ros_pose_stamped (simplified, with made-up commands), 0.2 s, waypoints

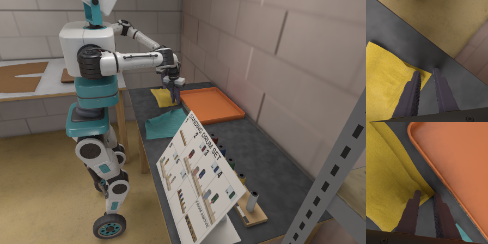R 486 99 21, 11 0 -99, 73 -68 8, 24. L 477 346 21, 10 0 -99, 68 73 7, 24. Base. Camera 124 -1129 714, 27 79 -55, 96 -29 5
right_pose: {position: {x: 0.4860, y: 0.0988, z: 0.0212}, orientation: {x: 0.916, y: 0.398, z: 0.049, w: 0.021}}
right_gripper: {position: 0.0238}
left_pose: {position: {x: 0.4767, y: 0.3458, z: 0.0213}, orientation: {x: 0.366, y: 0.929, z: 0.019, w: 0.048}}
left_gripper: {position: 0.0241}
base: {forward: 0.0000, left: 0.0000, turn_left: 0.000}

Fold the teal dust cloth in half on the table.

right_pose: {position: {x: 0.4962, y: 0.0791, z: 0.0597}, orientation: {x: 0.914, y: 0.401, z: 0.050, w: 0.019}}
right_gripper: {position: 0.0498}
left_pose: {position: {x: 0.4864, y: 0.3438, z: 0.0604}, orientation: {x: 0.372, y: 0.927, z: 0.022, w: 0.047}}
left_gripper: {position: 0.0501}
base: {forward: -0.0001, left: 0.0000, turn_left: 0.000}
